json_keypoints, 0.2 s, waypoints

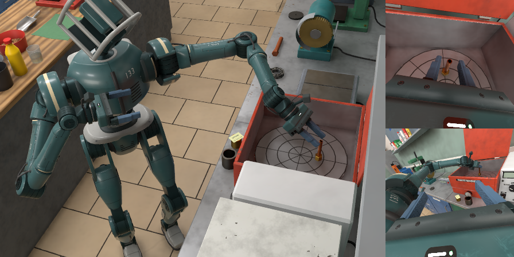R 284 13 362, 8 99 -8, 99 -8 -7, 110. L 582 554 186, 72 42 -55, 50 -86 0, 38. Camera 1398 -199 1254, -69 26 -68, 42 90 -8
{"right": {"points": [274.3, -106.6, 370.8, 219.2, 18.1, 365.9, 348.4, 7.2, 357.4]}, "left": {"points": [495.5, 503.9, 252.4, 596.3, 529.3, 185.9, 567.2, 579.3, 186.0]}}

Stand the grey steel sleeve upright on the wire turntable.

{"right": {"points": [274.0, -106.8, 370.9, 218.8, 17.9, 366.0, 348.1, 7.0, 357.5]}, "left": {"points": [480.2, 489.5, 276.9, 580.0, 516.7, 209.6, 549.8, 566.0, 209.5]}}
